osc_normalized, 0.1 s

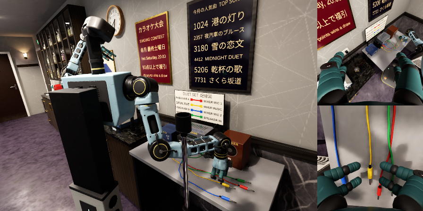R 205 -543 34, 0 0 -100, 98 -21 0, 35, tips 19 -25 110, 19 26 111, -19 26 111, -19 -26 111. L 467 267 696, 33 -68 -66, -90 -43 0, 112, tips 19 66 131, 19 -66 131, -19 -66 131, -19 66 131. Base. Camera -527 -589 651, 86 43 -28, 42 -90 -8

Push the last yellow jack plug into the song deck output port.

[0.000, -0.003, -0.059, -0.001, 0.002, -0.014, 0.46, 0.000, 0.012, -0.003, 0.000, -0.010, -0.007, 0.000, -0.014, -0.007, 0.000, 0.011, -0.007, 0.000, 0.000, 0.000, 0.000, 0.000, 0.000, -1.00, 0.000, 0.000, 0.000, 0.000, 0.000, 0.000, 0.000, 0.000, 0.000, 0.000, 0.000, 0.000, 0.000, 0.000, 0.000]
